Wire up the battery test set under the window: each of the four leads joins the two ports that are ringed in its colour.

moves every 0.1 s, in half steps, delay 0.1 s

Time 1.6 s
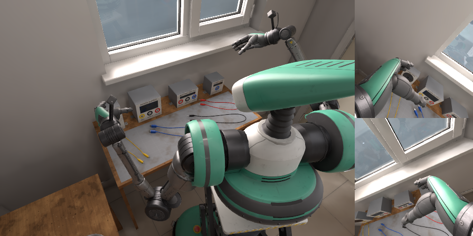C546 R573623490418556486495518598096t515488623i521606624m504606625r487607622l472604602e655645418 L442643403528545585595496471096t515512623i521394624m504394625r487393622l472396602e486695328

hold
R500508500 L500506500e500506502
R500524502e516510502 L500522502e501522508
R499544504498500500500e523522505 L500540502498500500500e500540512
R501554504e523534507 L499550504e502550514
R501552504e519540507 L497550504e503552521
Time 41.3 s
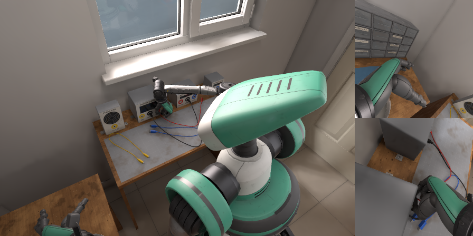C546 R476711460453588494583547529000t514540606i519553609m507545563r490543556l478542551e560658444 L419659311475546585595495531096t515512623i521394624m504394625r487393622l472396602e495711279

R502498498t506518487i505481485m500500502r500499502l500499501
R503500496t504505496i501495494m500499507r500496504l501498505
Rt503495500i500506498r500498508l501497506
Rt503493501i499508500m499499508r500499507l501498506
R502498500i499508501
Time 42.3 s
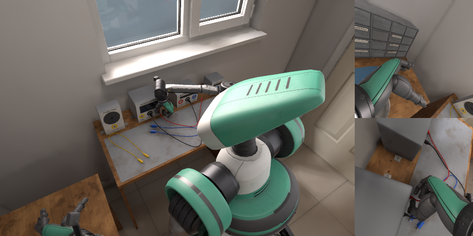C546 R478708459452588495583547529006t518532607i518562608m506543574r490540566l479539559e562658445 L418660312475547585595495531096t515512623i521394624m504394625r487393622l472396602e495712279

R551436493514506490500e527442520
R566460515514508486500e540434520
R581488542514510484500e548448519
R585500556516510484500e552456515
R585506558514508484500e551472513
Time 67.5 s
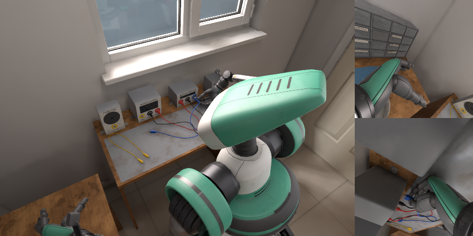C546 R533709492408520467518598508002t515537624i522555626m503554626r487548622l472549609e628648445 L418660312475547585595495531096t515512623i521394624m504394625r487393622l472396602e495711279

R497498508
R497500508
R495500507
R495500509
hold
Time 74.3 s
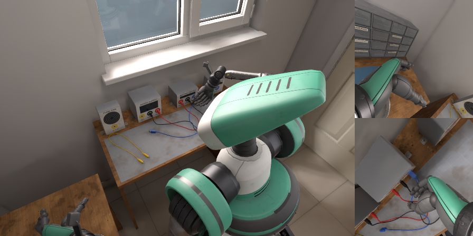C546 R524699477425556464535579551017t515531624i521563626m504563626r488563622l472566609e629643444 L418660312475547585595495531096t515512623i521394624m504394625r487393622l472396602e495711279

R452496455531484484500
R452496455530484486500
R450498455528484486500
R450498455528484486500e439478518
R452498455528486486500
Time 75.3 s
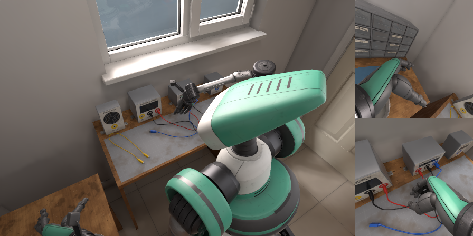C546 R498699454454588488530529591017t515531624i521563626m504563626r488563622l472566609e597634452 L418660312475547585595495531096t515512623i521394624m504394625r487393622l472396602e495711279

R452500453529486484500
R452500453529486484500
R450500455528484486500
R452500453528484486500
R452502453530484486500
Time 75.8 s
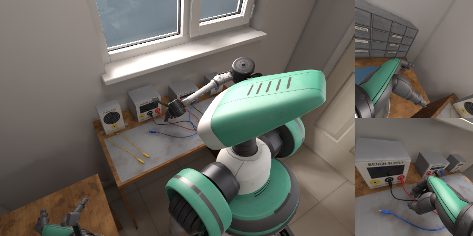C546 R486700443468594507519499598017t515531624i521563626m504563626r488563622l472566609e572630449 L418660312475547585595495531096t515512623i521394624m504394625r487393622l472396602e495711279

R452506455530484486500
R453512459528486486500
R457518464524488487500
R463528475518490490500
R471536488511494495500
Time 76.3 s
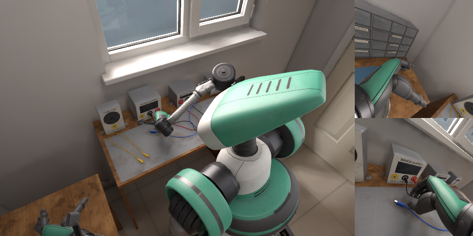C546 R474703432478594527504473596017t515531624i521563626m504563626r488563622l472566609e550630437 L418660312475547585595495531096t515512623i521394624m504394625r487393622l472396602e495711279

R484536498
R494530503
R497516504
R500506502
hold
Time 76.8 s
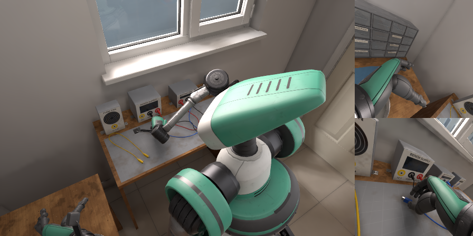C546 R470710432479593529502470595017t515531624i521563626m504563626r488563622l472566609e544635433 L418660312475547585595495531096t515512623i521394624m504394625r487393622l472396602e495711279

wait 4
R500498502
hold
hold
hold
R500506502
R499514506
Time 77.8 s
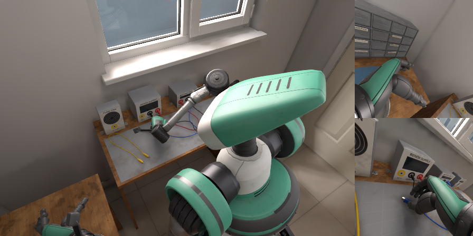C546 R470710433479593529502470596017t515531624i521563626m504563626r488563622l472566609e544635434 L418660312475547585595495531096t515512623i521394624m504394625r487393622l472396602e495711279

R499520506500498500500
R499522506
R500520502
R500516500
hold
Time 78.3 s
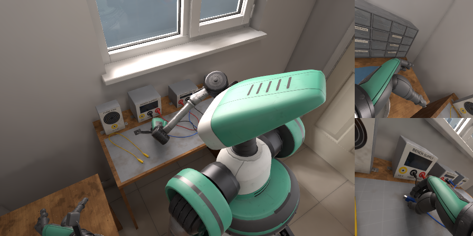C546 R470715434479593529501471596017t515531624i521563626m504563626r488563622l472566609e544638434 L418660312475547585595495531096t515512623i521394624m504394625r487393622l472396602e495711279

hold
hold
R500502502
R500500502t500501501i500495500m500497500r500497500l501496500
Rt500504501i500493500m500494500r500495500l501494500
Rt500505500i500493499r500495500l500494500
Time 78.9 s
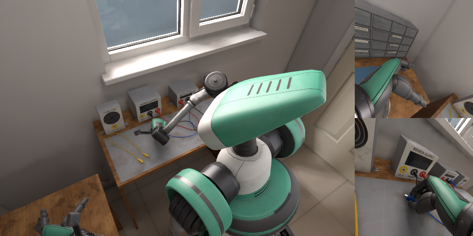C546 R470715434478593529501471596011t515533625i521559626m504560626r488561622l473562609e544638433 L419660312475547585595495531096t515512623i521394624m504394625r487393622l472396602e495711279

Rt500506499i500492499m500494499r500495500l500495500
Rt500501499i500498499m500494499r500495500l500494500
Rt500502499i500498499m500499499r500494500l500493500
Rt501513496i500493497m500498499r500494500
Rt502524492i499488496m500496498
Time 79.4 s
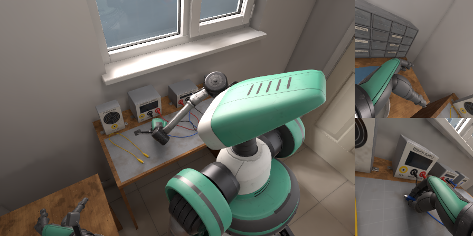C546 R470716434478593529502471596006t515534624i521556626m504556625r488553622l472553610e544638433 L418660312475547585595495531096t515512623i521394624m504394625r487393622l472396602e495711279

R502498500t503529487i499484493m500493496
R504488501t503528487i499483493m500492496
R506478503500500502500l500499500
R513466506497502504500r500498499
R523460509494504503500
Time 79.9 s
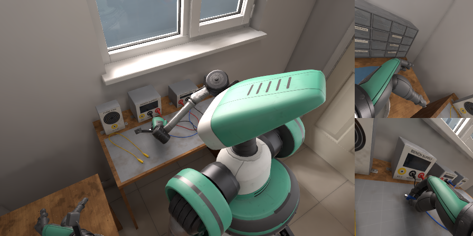C546 R471713434478593529502471596003t515538624i522556626m503556625r487551622l472551609e545636434 L418660312475547585595495531096t515512623i521394624m504394625r487393622l472396602e495711279

R536458517487506506500
R547462527480510511500
R559466539474512514500
R570470548471514516500
R574472551469516516500
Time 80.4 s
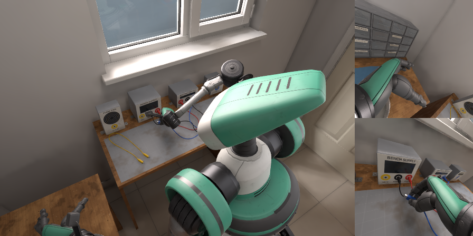C546 R483703441470594515512488599003t515538624i522556626m503556625r487551622l472551609e560630444 L418660312475547585595495531096t515512623i521394624m504394625r487393622l472396602e495711279

R576476551469516516500
R576480551469514516500e630502524
R576484551469514516500e630504512
R577486553469516516500
R577490553471516516500
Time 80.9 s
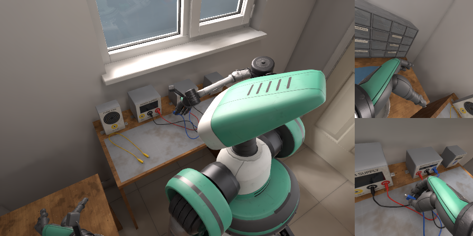C546 R502697454456590494525519595003t515538624i522556626m503556625r487551622l472551609e594630452 L418660312475547585595495531096t515512623i521394624m504394625r487393622l472396602e495711279

R577494553471516518500
R578498551469514518500
R580502552469514516500
R579502554469516516500
R578502551469516516500
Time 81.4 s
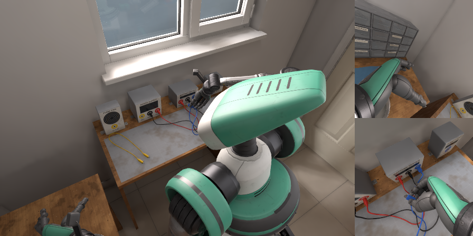C546 R523696467440577478532548582003t515538624i522556626m503556625r487551622l472551609e625638446 L419660312475547585595495531096t515512623i521394624m504394625r487393622l472396602e495711279

R578504551471514516500
R578504551471514516500
R578504551469516516500
R578504549469516516500
R578504549471514516500
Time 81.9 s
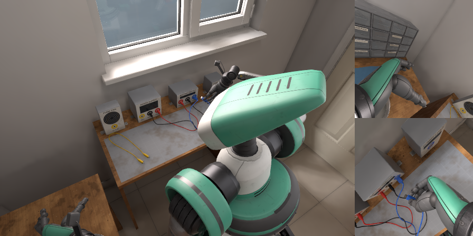C546 R543696480425559468532574560003t515538624i522556626m503556625r487551622l472551609e642645435 L419660312475547585595495531096t515512623i521394624m504394625r487393622l472396602e495711279

R576504549471514518500
R576506549469516518500
R578506549469516516500
R576506549471514516500
R570512546471514516500
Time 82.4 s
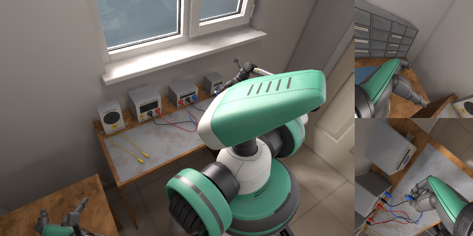C546 R566696495412534466524592530003t515538624i522556626m503556625r487551622l472551609e647647430 L419660312475547585595495531096t515512623i521394624m504394625r487393622l472396602e495711279

R562520545474514514500
R549530537476512513500
R532534529482510510500
R516534518489506507500
R503528508
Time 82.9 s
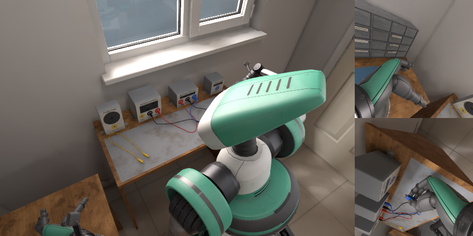C546 R577703504406518470515598510003t515538624i522556626m503556625r487551622l472551609e642647435 L419660312475547585595495531096t515512623i521394624m504394625r487393622l472396602e495711279

R500516502
R500504502
R500500500
hold
R500500502
R494504511
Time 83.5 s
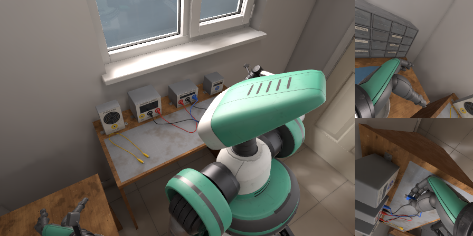C546 R577706504406517470515598509003t515538624i522556626m503556625r487551622l472551609e640647437 L419660312475547585595495531096t515512623i521394624m504394625r487393622l472396602e495711279

R487510520
R480512529
R479512533502498502500
R481508532
R484504526
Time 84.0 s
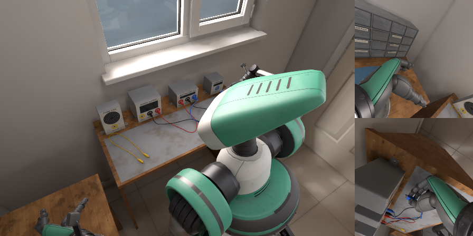C546 R573708510406516470514599510003t515538624i522556626m503556625r487551622l472551609e632648442 L418660312475547585595495531096t515512623i521394624m504394625r487393622l472396602e495711279

R487500520
R490498515
R492498511
R497500510
R497500508
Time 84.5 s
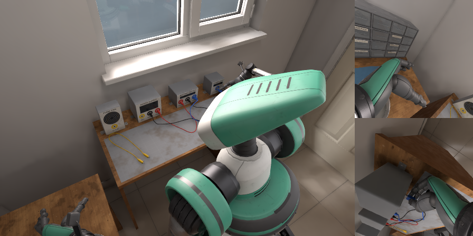C546 R570709516406516469514599510003t515538624i522556626m503556625r487551622l472551609e624650447 L418660312475547585595495531096t515512623i521394624m504394625r487393622l472396602e495711279

R497498508
R495498507
R493498507
hold
R495498505
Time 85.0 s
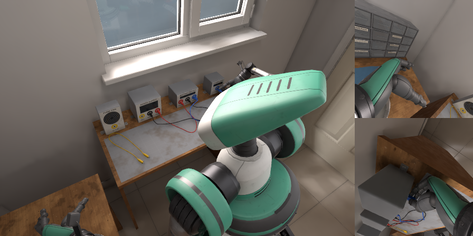C546 R570709517406516469514599510003t515538624i522556626m503556625r487551622l472551609e621651448 L419659312475547585595495531096t515512623i521394624m504394625r487393622l472396602e495711279

hold
hold
R493500507500502502500t504532484i497480491m501490495
R491500509t507542475i497474487m502487494
R488498510498502502500t507544473i495473486m502486493
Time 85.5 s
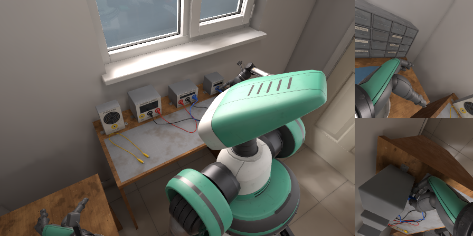C546 R569709517406516469513599509003t514538624i526555626m503556625r487552622l472551609e620651448 L419659312475547585595495531096t515512623i521394624m504394625r487393622l472396602e495711279

R488496512r502492496
R486496512500502502500t509543473i497472486
R486496512
R489498509
hold
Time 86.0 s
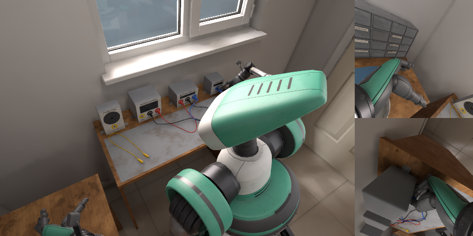C546 R569709519406515470513599508002t513539623i521556626m506557626r487551622l472551609e616652449 L419659312475547585595495531096t515512623i521394624m504394625r487393622l472396602e495711279

hold
hold
R496498501t508540476i498474487m499486493r501495497
R500496498t505524489i499486493m499493496r500501499l500505500
R500498498t502502499i500499498m499501499r500506500l500508500
R498498498t502494501i500504499m499504499r500506500l500510500
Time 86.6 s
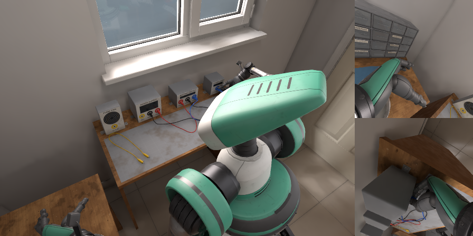C546 R569708519406514470513599508003t513539623i521557626m505557626r487552621l472552609e618652449 L419660312475547585595495531096t515512623i521394624m504394625r487393622l472396602e495711279

Rt502493501r500507500
R500498498t502493501i499503500m499503500r500506500l500505500
Rt500497500i499501500m499501500
Rt499500500r500501500
Ri500499500m500499500
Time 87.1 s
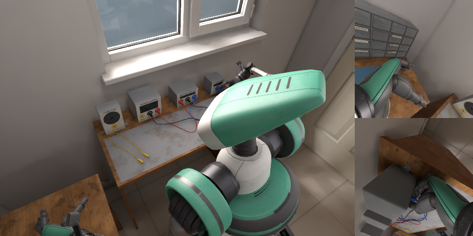C546 R569708518406514470512599508015t516532624i521562625m504562625r487562621l472563609e619651448 L418660312475547585595495531096t515512623i521394624m504394625r487393622l472396602e495711279

Rt500501500
Lm500501500
Li498500500m500515500r500508501l500501501
Li496500500m500547485r500538496l502520507
Li495500500m501554465r502562471l505552498
Lm502539454r503552451l507561471
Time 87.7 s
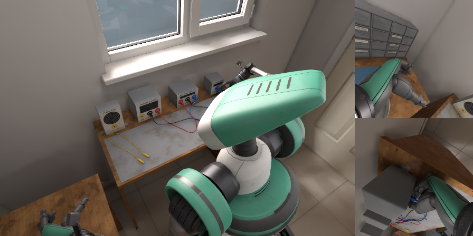C546 R569708518406514470512599508013t515533624i521561625m504561625r487561621l472563609e619651448 L419660312475547585595495531080t515512623i517394624m504441609r487436614l474422609e495711279

Li498500500m502516466r503524452l505539452
Lr501504474l502512465
Ll500499484
Ll500499496
R512496500 L501502506500504500500t500495501i500505501m500500499r500500499l500499497
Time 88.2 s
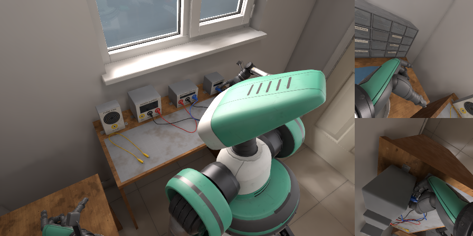C546 R569708518406514470512599508013t515533624i521561625m504561625r487561621l472563609e619651448 L419660312475547585595495531072t515512623i515395624m506456575r490460567l478461562e495711279

R532488501 L502504516498512502500t500489502i500511502
R539472493505496497500 L504506529497522504500t500488501i500512501
R529450478511488491500 L505510539495530503500t500489499i500513494
R512444459518482488500 L506514543493534505500t500490494i500511490
R493452447520478485500 L506514545493536507500t500489487i501511483
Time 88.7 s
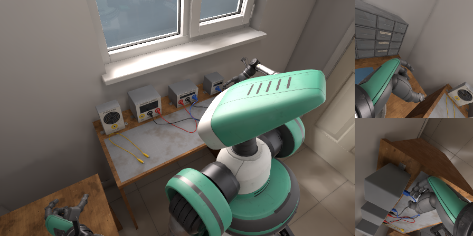C546 R576701515408520466516598515013t515533624i521561625m504561625r487561621l472563609e626648446 L420662319490549587599497513047t515497624i515413622m506456574r490460566l478461560e494711279

R480460439522476485500 L507512548495536507500t501489484i501510488
R470466437522476485500 L509512548495534507500t501491488i501510493
R469472435522478485500 L510512546493534509500t501489494i501510499
R469472435522478485500 L510512546492534511500t500490498i501512500
R469472433520476485500 L512512546494534511500t501489499i501505500
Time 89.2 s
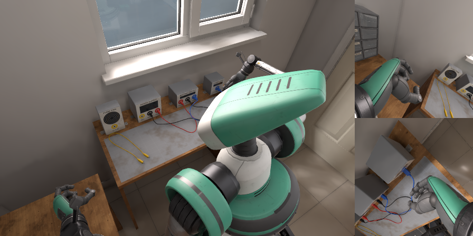C546 R570692498421541455525589539013t515533624i521561625m504561625r487561621l472563609e642645435 L424666332515554583598505480021t517479607i517430608m506456574r490460566l478461560e491710279

R467472433521476483500 L514512544495534509500i501505500
R467472433521476483500 L514512544494534511500t501495500
R469472433520476485500 L516512545494534511500t500499500i500503499
R469472433520476485500 L516514545494534511500t500493496i502512494m500500498r500499498l501500498
R467472433522476485500 L518514545494534513500t499500500i500501500m499500500r500499500l501500500
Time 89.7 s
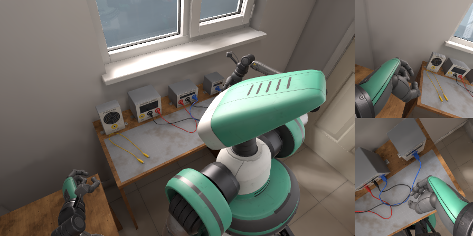C546 R562686480439562451527574561013t515533624i521561625m504561625r487561621l472563609e647646430 L428669343534561571585512449007t518469606i518438607m506456574r490460566l478461560e485708279

R469472435522478485500 L518514545494534513500t500497498i500503499m499500500l501500500
R470474437520478487500 L518514543494532513500t500502502i499495503m500500501r500500501l500500501
R474478442516480488500 L518514541494532513500
R477482450514484490500 L520514541494534513500
R483484463511488491500 L522516544494534513500
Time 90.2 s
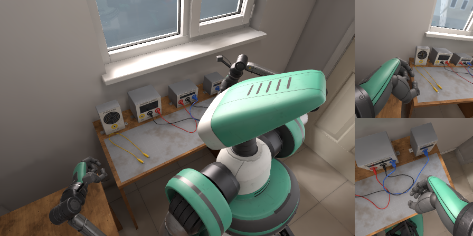C546 R555680463458578454522558579013t515533624i521561625m504561625r487561621l472563609e647645430 L434674354547570555563517424005t517468606i518439608m506457574r490459566l479461560e479705280

R488488472507490493500 L520518543494532513500
R492492483505494497500 L520518541494532513500
R495496493502496498500 L523518540494534513500
L523518540496534514500
L523520540496534514500
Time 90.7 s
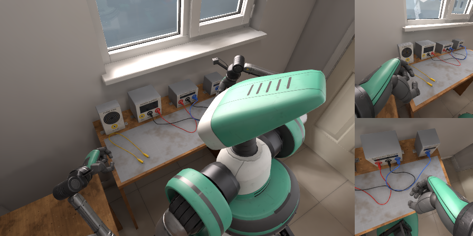C546 R553678458465583457520552583013t515533624i521561625m504561625r487561621l472563609e645644432 L440680364552578534533519408006t517468606i518438608m506457574r490459566l479461560e471702283

L525522538494532511500
L525522538494532511500
L523524538494534513500
L523526538494534513500
L523528538494534511500
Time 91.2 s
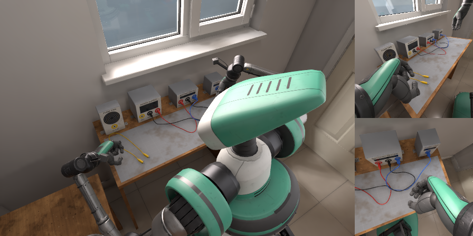C546 R553678458465583456520552583013t515533624i521561625m504561625r487561621l472563609e645644432 L447687375550586511497515401006t517468606i518438608m506457574r490459566l479461560e462697291

L523530536495534509500
L523532536494534511500
L523532536494534511500
L524534534493534509500e481484536
L522536531493534509500e479480533
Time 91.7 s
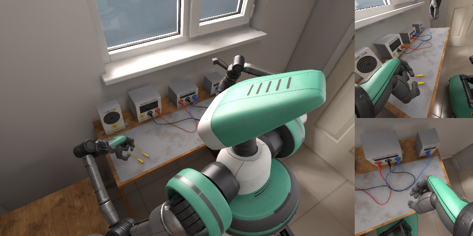C546 R553678458465583456520552583013t515533624i521561625m504561625r487561621l472563609e645644432 L453695382543590493467508406006t517468606i518438608m506457574r490459566l479461560e458695300

L518540531493532507500e483482536
L516542531493530507500e485482536
L511546526495524505500e490486529
L501552520
L496552516
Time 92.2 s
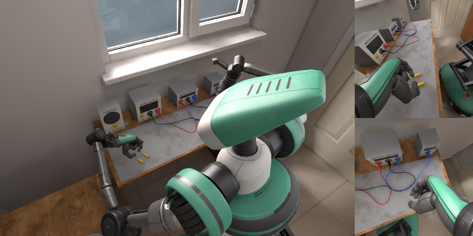C546 R553678458464583456520552583013t515533624i521561625m504561625r487561621l472563609e645644432 L456707389534591477443500418006t517468606i518438608m506457574r490459566l479461560e454690310

L495542509
L497524506
hold
L500502500
hold
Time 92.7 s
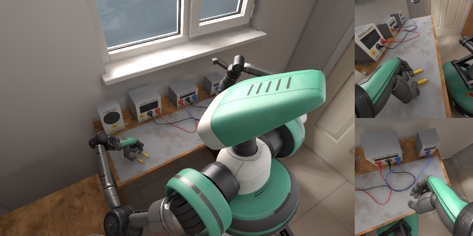C546 R553678458464583456520552583013t515533624i521561625m504561625r487561621l472563609e645644432 L455715392534591477443500418006t517468606i518438608m506457574r490459566l479461560e455692311

hold
L500508498
L503518496498500500500
L503528494
L503532494
L501526496
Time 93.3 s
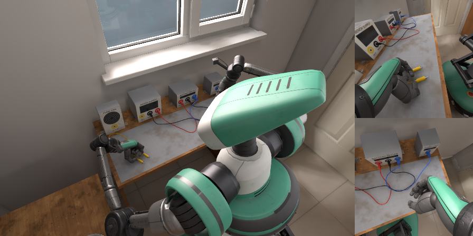C546 R553678458464583456520552583013t515533624i521561625m504561625r487561621l472563609e645644432 L456719391534591476443500418006t517468606i518438608m506457574r490459566l479461560e456693310

L500518498
L500510500
hold
hold
R500500500 Li499499500
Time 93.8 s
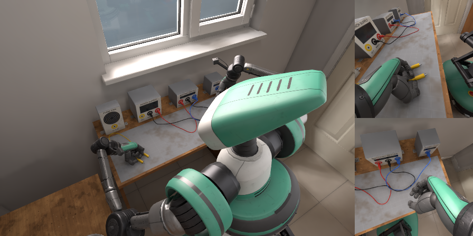C546 R553678458464583456520552583013t515533624i521561625m504561625r487561621l472563609e645644432 L456722390534591477443500418006t518468606i518439608m506457574r490459566l479461560e457694310

hold
L502504498
L502502500t499498501i500502501
Lt499496501i500504501
Li501505500
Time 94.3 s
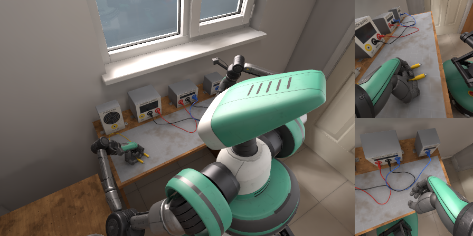C546 R553678458464583456520552583013t515533624i521561625m504561625r487561621l472563609e645644432 L456722391534591477443500418003t518466606i518440608m506457574r490459566l479461560e457694310

L500502498t500497500i501505500
Lt500498500i501505500
Li501505500
Lt500502500i500501499
Lt500498498i500504497m500500498r500500498l500500498
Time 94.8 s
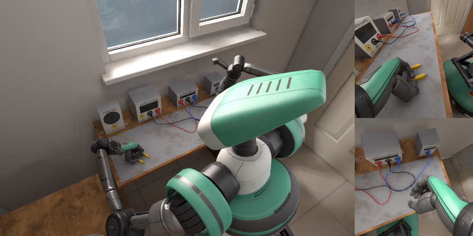C546 R553678458464583456520552583013t515533624i521561625m504561625r487561621l472563609e645644432 L456722390534591477443500418000t518464606i519445609m506457574r490459566l479461560e457694310

Lt501494496i501506495m500500497r500500497
Lt501492496i502507496m500500497l501500497
L500498500t500493497i501507497m500500497r500500497
L498488502t500497499i500504499m500500497r500500497l501499498
L495478503m500500497r500500497l500500498
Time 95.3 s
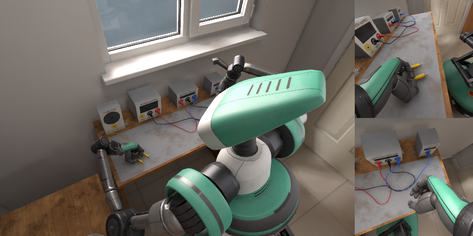C546 R553678458464583456520552583013t515533624i521561625m504561625r487561621l472563609e645644432 L456722390534591476443500418000t518463605i519447607m506456570r490460562l479460556e457694309

L495470505500498500500m500500497r500500497l500500498
L493468505498494500500m500500497l500500498
L491472505496484497500m500500497r500499498l500499498
L494480503494476497500
L494484503492470497500m500499498r499499498l500499498
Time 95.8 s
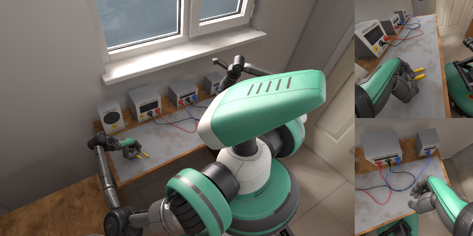C546 R553678458464583456520552583013t515533624i521561625m504561625r487561621l472563609e645644432 L454715392537590478450499413000t518464605i519447608m506456565r491459558l479459553e455692310

L492482503491468495500
L491482505491466495500
L491482505490464497500
L491484505490464497500
L491482505492466497500
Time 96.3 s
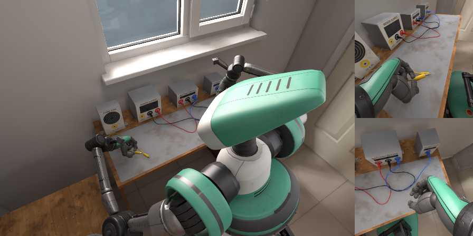C546 R553678458464583456520552583013t515533624i521561625m504561625r487561621l472563609e645644432 L452710393546587483479492403000t518464605i519447608m506455563r490459557l478459552e455692306

L491482507492466497500
L491484507491466495500
L489484507491466495500
L489484507490466497500
L489486509492464497500
